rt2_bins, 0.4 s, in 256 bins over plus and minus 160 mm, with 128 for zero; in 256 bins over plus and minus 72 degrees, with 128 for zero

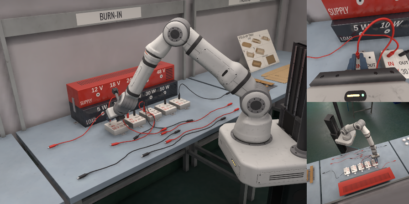R 649 -319 69, 42 -64 -65, -84 -55 -1, 11. Base. Camera 547 1021 708, -8 -92 -39, -99 10 -4

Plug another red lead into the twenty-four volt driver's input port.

0 128 128 120 128 128 128 254 128 128 128
